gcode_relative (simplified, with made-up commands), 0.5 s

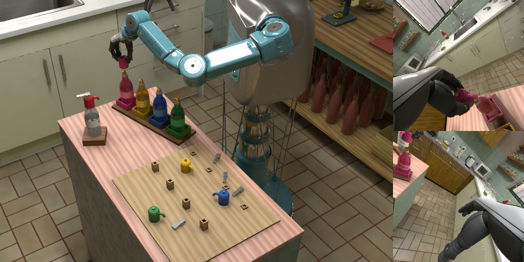R 357 -426 1124, 0 0 -100, 100 0 0, 96, tips 15 -12 123, 21 106 124, 4 106 125. L 559 -37 1119, 0 0 -100, -71 70 0, 31, tips 15 -23 124, 24 -69 125, 7 -69 125. Base. Camera 609 1622 2098, -16 -76 -63, -98 20 0

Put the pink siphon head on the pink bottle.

T2 G91 G1 X0.5 Y-8.5 Z-5.5 A0.0 B0.0 C0.0 S15.8
